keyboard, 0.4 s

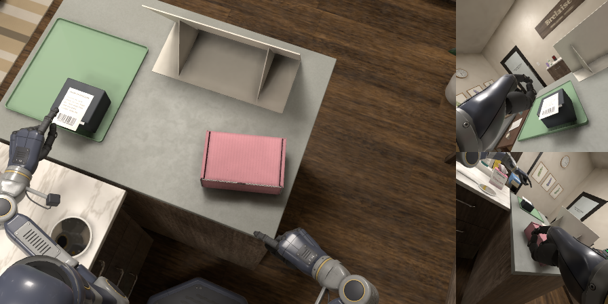R 126 1102 147, -28 93 25, -68 -38 63, 0, tips 33 78 94, 29 110 121, 5 40 64, -10 37 59, -22 38 55. L -443 1050 426, 11 74 67, -12 68 -73, 0, tips 32 -78 94, 28 -109 122, 5 -40 64, -10 -38 59, -22 -38 55. Base. Camera 2096, 0 94 34, 100 0 0

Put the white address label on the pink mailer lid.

R> d2 f2 w4 L> d2 f2 w5 B -14 -1 0.6
